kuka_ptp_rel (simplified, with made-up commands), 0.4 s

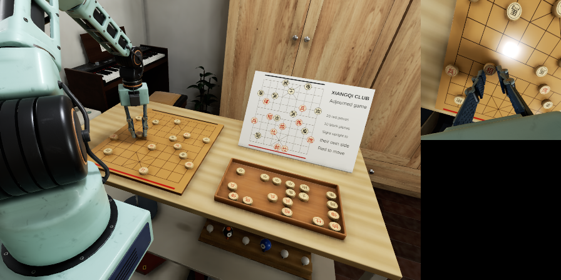R joints -44 55 -31 90 35 46 142, 533 219 819, -1 -1 -100, 60 -80 0, 29. Torso joints 364. Base. Camera -115 -260 1306, 80 23 -55, 32 -95 6

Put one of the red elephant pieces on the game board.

PTP_REL {A1 0.02, A2 1.25, A3 0.41, A4 -0.19, A5 0.57, A6 -1.14, A7 0.63}
GRIP(44.3)
